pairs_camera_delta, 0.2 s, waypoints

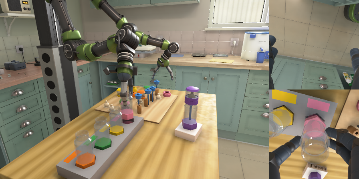R -33 41 708, 2 94 35, 12 -35 93, 40, tips 0 -29 145, 12 27 146, -12 28 147. L 212 -91 1346, 2 94 33, -96 -7 26, 126, tips 0 75 145, 12 -74 147, -12 -74 147. Base. Camera 1262, -2 -94 -33

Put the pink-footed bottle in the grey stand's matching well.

R: position x=+1 y=+6 z=+3 rotation rx=+0.1 ry=+0.3 rz=-0.2 grip=-15 thumb thumb_x=+0 thumb_y=+12 thumb_z=-3 index index_x=+0 index_y=-9 index_z=-2 middle middle_x=+0 middle_y=-10 middle_z=-3 | L: position x=+0 y=+0 z=+0 | base forward=+0 left=+0 turn_left=+0.0
